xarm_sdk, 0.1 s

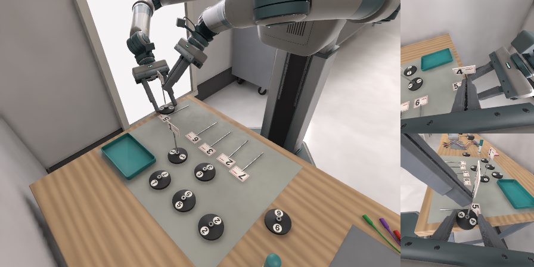R 571 -185 19, 20 74 -64, 97 -26 0, 59. L 557 -180 96, 70 -18 -69, -26 -97 0, 3. Camera 937 405 524, -48 -54 -69, -72 70 -4
right.set_servo_cartesian([571.0, -185.0, 18.5, -179.9, -50.3, 74.9])
right.set_gripper_position(394)
left.set_servo_cartesian([556.6, -180.3, 95.7, -179.6, -46.0, -15.2])
left.set_gripper_position(19)

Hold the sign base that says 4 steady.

right.set_servo_cartesian([570.9, -185.1, 18.3, -179.9, -50.3, 74.9])
right.set_gripper_position(328)
left.set_servo_cartesian([556.0, -181.9, 91.2, -175.7, -46.9, -18.1])
left.set_gripper_position(0)
